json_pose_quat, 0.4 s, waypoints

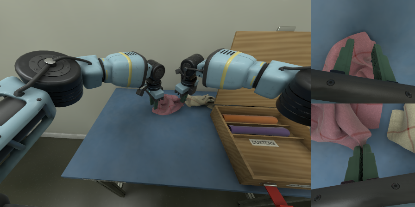R 659 -106 81, 14 -1 -99, 66 -74 10, 2. L 631 55 55, 3 2 -100, 81 59 4, 29. Base. Head 5 42. Camera 207 7 449, 74 6 -67, 9 -100 0
{"right": {"position": [0.659, -0.106, 0.081], "rotation": [0.032, 0.931, 0.359, 0.064], "gripper": 0.002}, "left": {"position": [0.631, 0.055, 0.055], "rotation": [0.010, 0.453, 0.891, 0.019], "gripper": 0.029}, "base": [0.000, 0.000, 0.000], "head": [0.086, 0.732]}

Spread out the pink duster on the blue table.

{"right": {"gripper": 0.001}, "left": {"position": [0.627, 0.045, 0.048], "rotation": [0.004, 0.316, 0.949, 0.007], "gripper": 0.033}, "head": [0.084, 0.732]}
